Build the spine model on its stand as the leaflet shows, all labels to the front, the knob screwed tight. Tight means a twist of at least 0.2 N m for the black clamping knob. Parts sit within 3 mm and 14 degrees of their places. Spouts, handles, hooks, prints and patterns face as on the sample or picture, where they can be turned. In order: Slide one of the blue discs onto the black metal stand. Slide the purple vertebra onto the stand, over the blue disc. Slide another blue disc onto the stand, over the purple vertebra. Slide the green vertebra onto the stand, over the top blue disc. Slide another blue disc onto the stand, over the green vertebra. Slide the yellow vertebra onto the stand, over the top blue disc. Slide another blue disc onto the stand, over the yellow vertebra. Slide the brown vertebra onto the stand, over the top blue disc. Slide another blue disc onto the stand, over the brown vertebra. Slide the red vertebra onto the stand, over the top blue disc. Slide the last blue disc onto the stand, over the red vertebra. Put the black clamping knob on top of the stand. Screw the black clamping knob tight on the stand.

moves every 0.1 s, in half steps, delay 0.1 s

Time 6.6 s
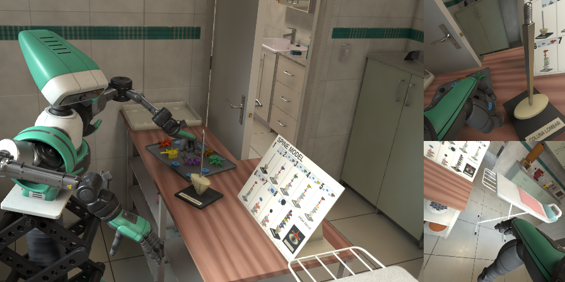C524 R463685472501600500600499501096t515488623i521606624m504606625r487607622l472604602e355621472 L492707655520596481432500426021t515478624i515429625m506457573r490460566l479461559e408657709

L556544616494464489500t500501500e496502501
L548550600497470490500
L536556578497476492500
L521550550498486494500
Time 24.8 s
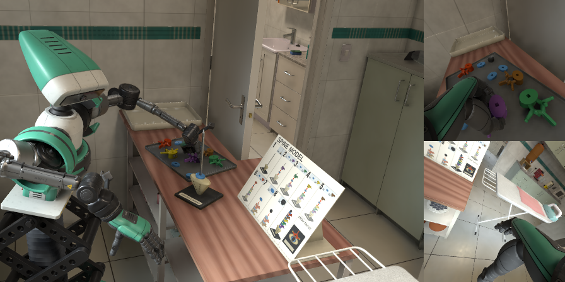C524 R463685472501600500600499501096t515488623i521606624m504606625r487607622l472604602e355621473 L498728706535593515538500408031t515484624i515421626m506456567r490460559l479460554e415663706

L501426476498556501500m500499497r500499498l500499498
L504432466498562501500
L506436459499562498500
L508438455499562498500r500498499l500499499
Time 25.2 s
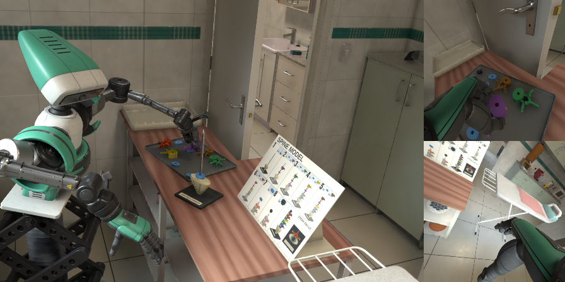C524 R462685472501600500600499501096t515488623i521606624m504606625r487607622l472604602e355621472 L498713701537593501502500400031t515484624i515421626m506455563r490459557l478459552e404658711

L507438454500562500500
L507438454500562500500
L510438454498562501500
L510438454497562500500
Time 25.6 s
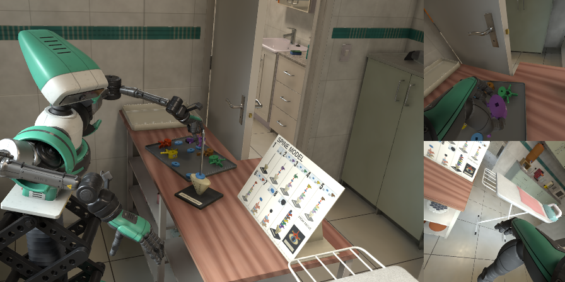C524 R463685472501600500600499501096t515488623i521606624m504606625r487607622l472604602e355621472 L500701691534593485459500409031t515484624i515421626m506455563r490458556l478458551e396656713

L510436454499562498500
L510438454500562500500
L510438454500562500500
L510438451500562500500
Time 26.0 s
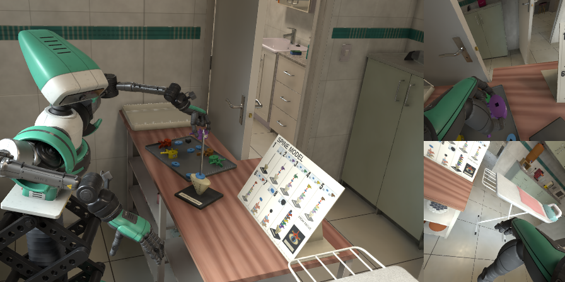C524 R463685472501600500600499501096t515488623i521606624m504606625r487607622l472604602e355621472 L501688681524593472424500435031t515484624i515421626m506455563r490457556l478458551e393655713

L511438453499562498500
L512436450499562498500
L510436451500562500500e541480491
L510438451500562500500e551476488
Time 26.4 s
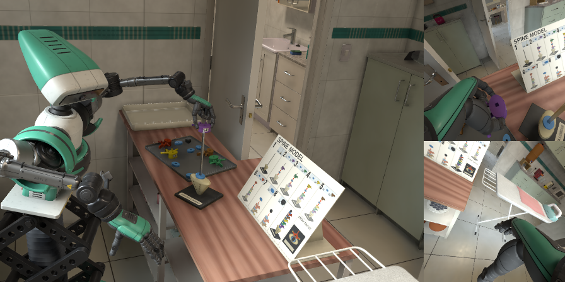C524 R463685472501600500600499501096t515488623i521606624m504606625r487607622l472604602e355621472 L503673669508593463402500479031t515484624i515421626m506455563r490457556l478458551e400652712

L512438450500562500500e555476482
L512444447498562501500e563480476
L513442442500562500500
L513454436500560500500
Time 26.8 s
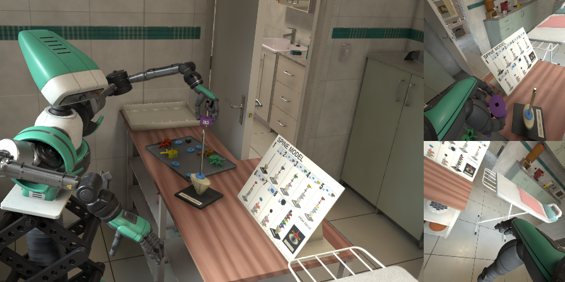C524 R462685472501600500600499501096t515488623i521606624m504606625r487607622l472604602e355621473 L504663660494593463401500517031t515484624i515421626m506455563r490457556l478458551e409648708

L511466430499560498500
L511486433500554500500
L510502441500544500500
L507512454500524500500
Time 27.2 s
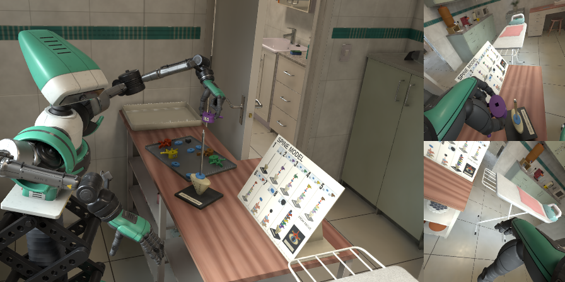C524 R463685472501600500600499501096t515488623i521606624m504606625r487607622l472604602e355621473 L506656647479593469417500555031t515484624i515421626m506455563r490457556l478458551e424645700

L504512466
L501508482
L499502493499500498500
hold
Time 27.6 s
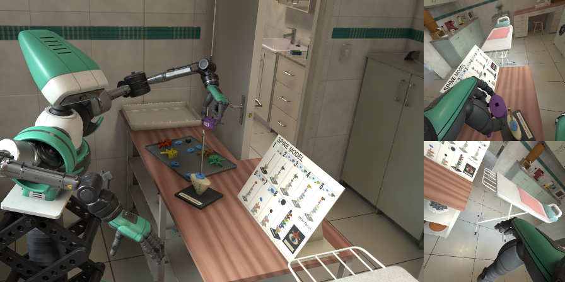C524 R463685472501600500600499501096t515488623i521606624m504606625r487607622l472604602e355621472 L507658640476593472423500564031t515484624i515421626m506455563r490457556l478458551e429646696

hold
hold
L496500498
L492500496
L491500495t502482497r499499500
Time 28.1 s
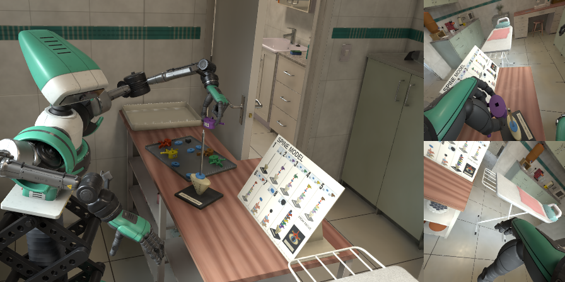C524 R463685472501600500600499501096t515488623i521606624m504606625r487607622l472604602e355621472 L507658639476593471423500564031t515484624i515421626m506455563r490457556l478458551e428646696

L489500493
L491500492
L491500492501498502500e491492505
L491500495
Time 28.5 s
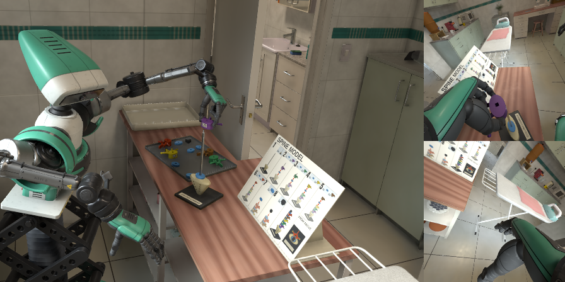C524 R463685472501600500600499501096t515488623i521606624m504606625r487607622l472604602e355621472 L505658638476593471423501564031t515484624i515421626m506455563r490457556l478458551e427646697

L491500495
L489504493
L492502493
L495504497
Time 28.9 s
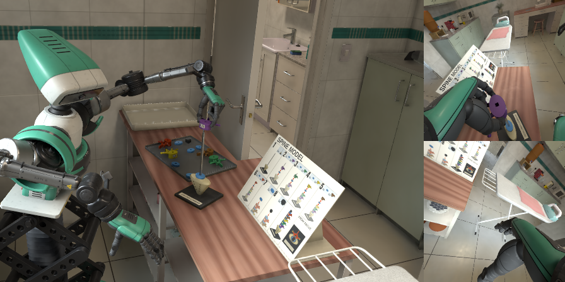C524 R463685472501600500600499501096t515488623i521606624m504606625r487607622l472604602e356621472 L503659636476593471423500564031t515484624i515421626m506455563r490457556l478458551e426645698

L496508498
L497510500
L499510498
L500510500
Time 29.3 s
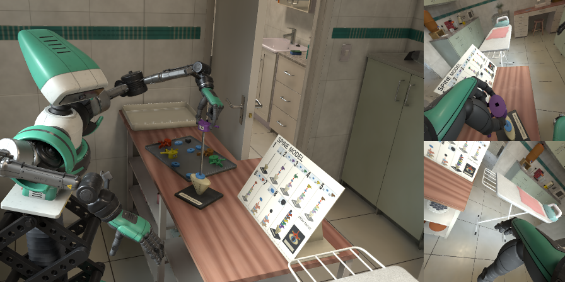C524 R463685472501600500600499501096t515488623i521606624m504606625r487607622l472604602e356621472 L502660636476593471423500563031t515484624i515421626m506455563r490457556l478458551e425646699

L500510500
L500510500
L499512498
L500512500
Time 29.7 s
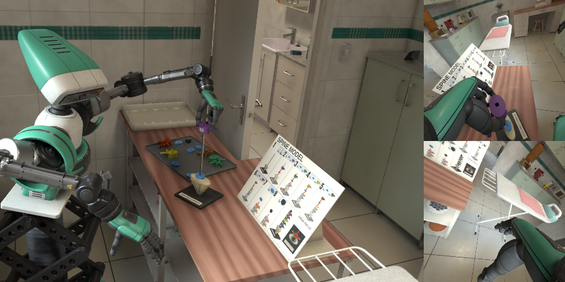C524 R463685472501600500600499501096t515488623i521606624m504606625r487607622l472604602e356621472 L502662636476593471423500564031t515484624i515421626m506455563r490457556l478458551e425647699

L500510500
L498510501
L498510501
L500506500
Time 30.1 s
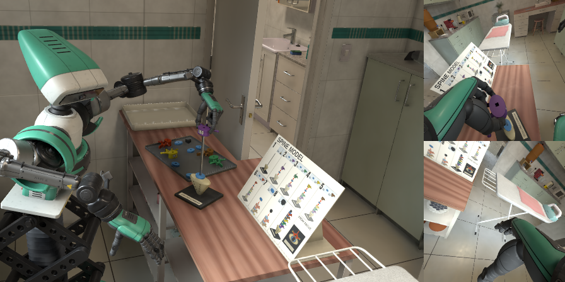C524 R463685472501600500600499501096t515488623i521606624m504606625r487607622l472604602e356621472 L502665636476593471423500564031t515484624i515421626m506455563r490457556l478458551e424648700

hold
hold
hold
L498516501
L498538501
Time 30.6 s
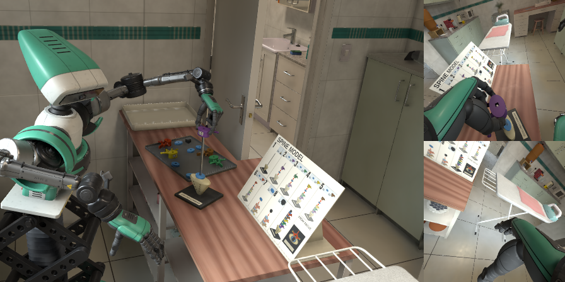C524 R463685472501600500600499501096t515488623i521606624m504606625r487607622l472604602e356621472 L502666636476593471423500564031t515484624i515421626m506455563r490457556l478458551e424648700

L500566500
L500584500
L499594498e486526511
L498596501e487524510
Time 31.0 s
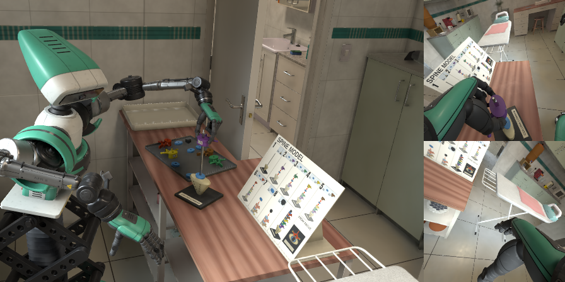C524 R463685472501600500600499501096t515488623i521606624m504606625r487607622l472604602e356621472 L502678636476593472423499564031t515484624i515421626m506455563r490457556l478458551e423652701

L497596500e492526506
L498594501e495526504
L498590501e494524502
L499582498
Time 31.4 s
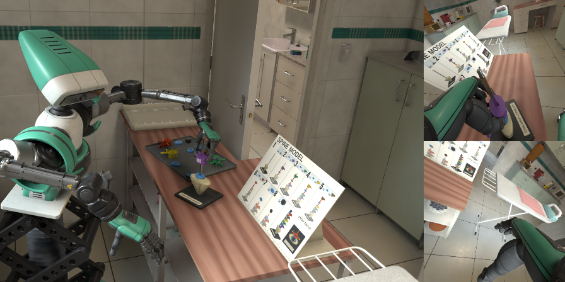C524 R463685472501600500600499501096t515488623i521606624m504606625r487607622l472604602e355621473 L502697636476593471423500564031t515484624i515421626m506455563r490457556l478458551e421658703

L499558498
L497538500t502486498i501514498
L500514500t500495500i500505500
Lt499500500i500499500
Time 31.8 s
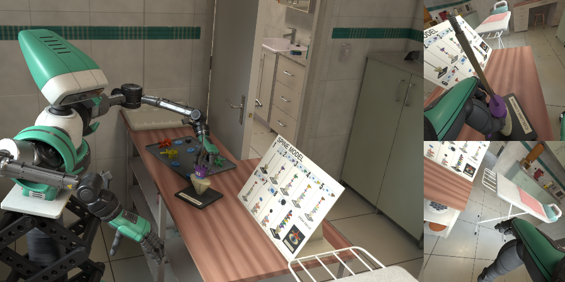C524 R463685472501600500600499501096t515488623i521606624m504606625r487607622l472604602e356621472 L502710636476593471423500563032t515485624i515422625m506455563r490457556l478458551e421661703

Lt500501500i500499500
L500504500t500502500i500498500
Lt500502500i500498500
Lt500506500i500495500m500500502r500501501l500501501
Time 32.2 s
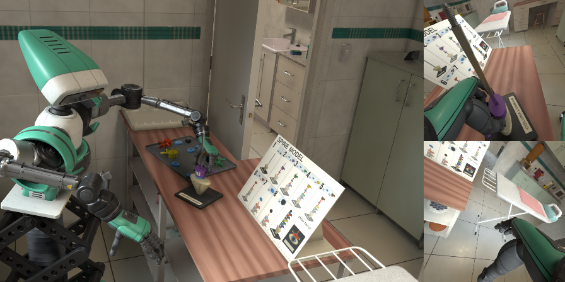C524 R463685472501600500600499501096t515488623i521606624m504606625r487607622l472604602e356621472 L502711636476593471423500564035t515487625i515419626m506455563r490457556l478458551e421662703

Lt500506500i500495500m500501506r500500503
Lm500500506r500501504l501502505
Lm500500506r500501503l501501504
Lm500500505r500503504l501501506
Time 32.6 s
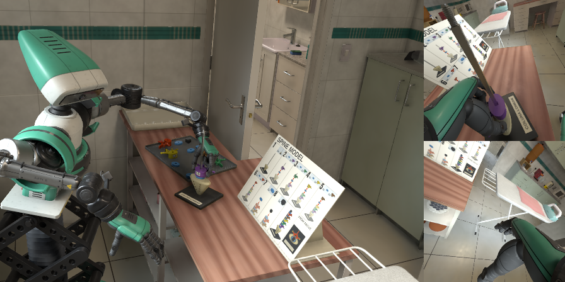C524 R463685472501600500600499501096t515488623i521606624m504606625r487607622l472604602e355621472 L502711636476593471423500564043t515493625i515414626m506456568r490457559l478460553e421662703

Lm500501504r500502504
Lr500501505l501501503
Lm500500501r500500502l500500502
Lm500500501r500500502l500500501
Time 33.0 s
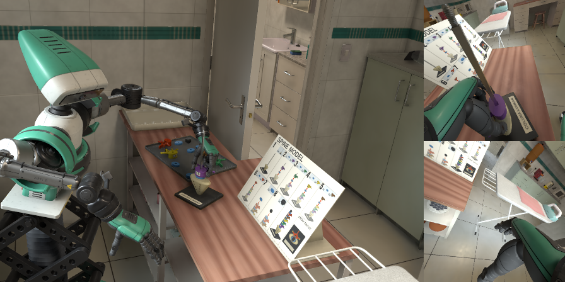C524 R463685472501600500600499501096t515488623i521606624m504606625r487607622l472604602e355621472 L502711636476593471423500563044t515493625i515414626m506457573r490460564l479461559e421662703

L500496500
L504482505
L510466515
L532458546
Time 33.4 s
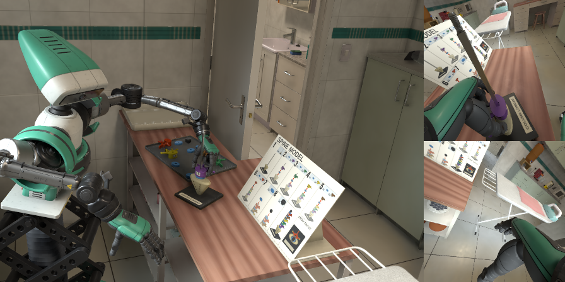C524 R463685472501600500600499501096t515488623i521606624m504606625r487607622l472604602e355621472 L503709637476593471423500564044t515493625i515414626m506457574r490460566l479461560e421661703

L546460578500496500500
L536480607500478500500
L513502623500458500500t500498500i500502500e448490531
L492518631500442500500t500493500i500508500
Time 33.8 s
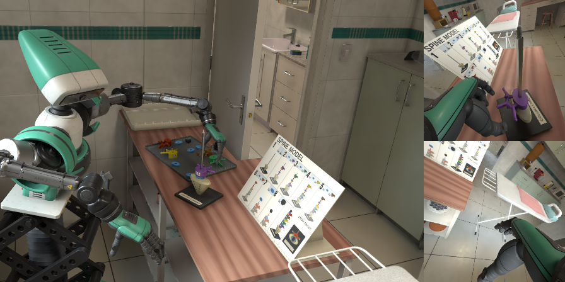C524 R463685472500600500600500501096t515488623i521606624m504606625r487607622l472604602e355621472 L510703653479593469417500555043t515493625i515414626m506457574r490460566l479461560e421660702

L480522630500438500500t500489500i500510500
L476526628500436500500t500496500i500503500
L479526626502436499500t500501500i500501500
L479528626502436499500t500498500i500502500
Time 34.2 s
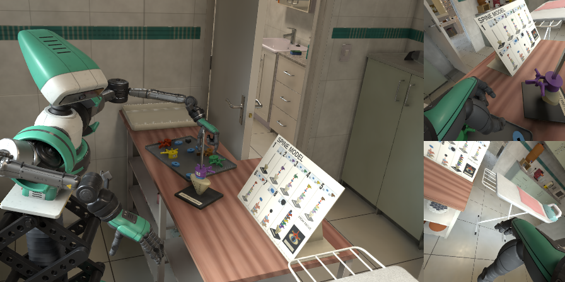C524 R462685472501600500600499501096t515488623i521606624m504606625r487607622l472604602e355621472 L507708680494593462401500515032t515486625i515421626m506457574r490460566l479461560e405659710

L478526624500436500500
L478526624501436502500t500496500
L478526624503434500500t501494499i501508499m500500499r500500499l500500499
L478526624503434500500t500499500i500501500m500499500r500499500l501500500
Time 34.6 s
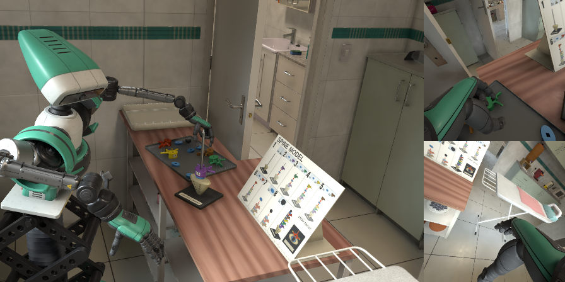C524 R462685472501600500600499501096t515488623i521606624m504606625r487607622l472604602e355621472 L504713706511593464405500469028t515483625i515424626m506457574r490460566l479461560e392658713

L480526623500436500500
L481528622500436500500m500500501r500500501
L483532618503436500500
L485542601503444500500
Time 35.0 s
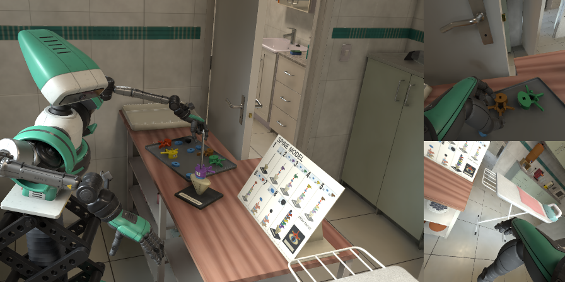C524 R463685472501600500600499501096t515488623i521606624m504606625r487607622l472604602e355621472 L500719731526592472428500430027t515482625i515425626m506456574r490460566l479461560e388658714

L491548579501454502500
L495546552500472500500
L498538530
L498522514
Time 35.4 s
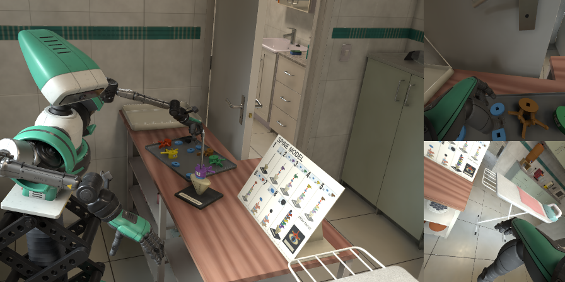C524 R463685472501600500600499501096t515488623i521606624m504606625r487607622l472604602e355621472 L499728746533592480449499414027t515482625i515425626m506456575r490460566l479461560e391660714

hold
hold
hold
hold
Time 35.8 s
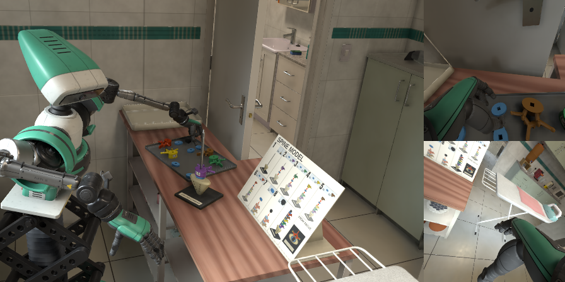C524 R463685472501600500600499501096t515488623i521606624m504606625r487607622l472604602e355621472 L499730747533593481450500414027t515482625i515425626m506456575r490460566l479461560e392660713

L503510500
L504520505
L502530506
L502530506501498502500t500496500i500503500
L501528502t500490500i500509500
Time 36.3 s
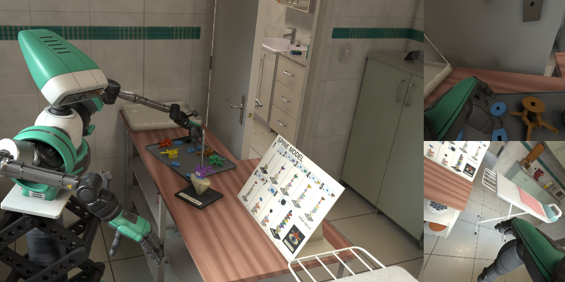C524 R463685472501600500600499501096t515488623i521606624m504606625r487607622l472604602e355621472 L499733748532593481450500414027t515482625i515425626m506456575r490460566l479461560e394661713

L500520500t500497500i500503500
L499512498t500492498i500508498m500500498r500500498l500500499
L499506498t500496500i500505500m499500500r500500499l499500500
Lt500501500i499500500
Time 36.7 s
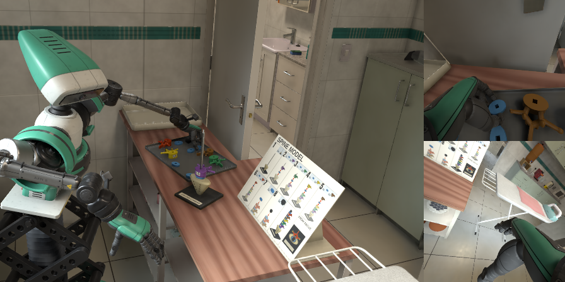C524 R462685472501600500600499501096t515488623i521606624m504606625r487607622l472604602e355621472 L499737748532593481450500413017t515476624i515431625m506457574r490460566l479461559e395663713

Lt500496499i501505499m500500499
L501502502t501489497i502511497m501500497r500500497l501500497
Lt501485496i502514496l501499497
Lm500500497r500500497
